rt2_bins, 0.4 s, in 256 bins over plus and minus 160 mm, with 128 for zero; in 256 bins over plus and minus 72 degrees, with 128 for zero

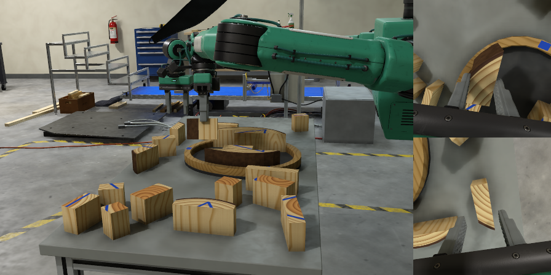R 778 -118 108, 1 0 -100, 100 1 1, 50. L 610 117 143, -5 25 -97, 19 -95 -25, 36. Camera 243 1321 441, 28 -92 -27, -96 -28 -3

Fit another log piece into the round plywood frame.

0 128 128 128 128 128 128 140 121 116 128 130 129 118 195
